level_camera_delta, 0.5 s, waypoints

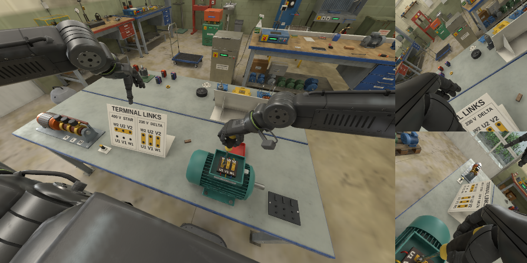R 116 388 270, 8 100 3, -93 6 36, 21, tips 13 22 105, 19 52 105, 4 59 105, -10 51 102, -23 53 91. L -219 275 412, 0 100 0, -13 0 -99, 81, tips 13 10 103, 18 -89 104, 3 -90 105, -11 -90 102, -24 -88 86. Base. Camera 802, 0 77 64, 100 0 0

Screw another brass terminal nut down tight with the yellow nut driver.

R505499500499416502486t501528490i499486495m500488496r501496499l500499500 L500500501500500500500 B500500500
